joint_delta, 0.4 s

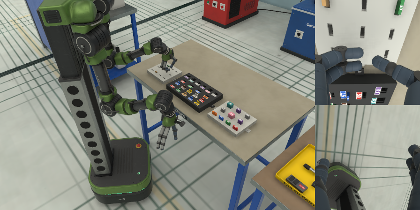R joints 31 -2 122 14 -110 98, 379 -446 77, -14 -44 -89, -57 -70 43, 126, tips 0 -75 146, 12 74 147, -12 74 147. L joints -11 -11 125 -30 -80 -139, 447 214 61, 8 4 -100, 83 55 9, 13, tips 0 15 129, 12 -14 130, -12 -15 130. Torso joints 685. Base. Camera 344 -1299 1080, 0 75 -66, 100 -6 -7

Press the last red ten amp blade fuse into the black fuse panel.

R500500499500501500500i500500500m500500500 L734465513645593299499t500500500i500500500m500501500 B500500500
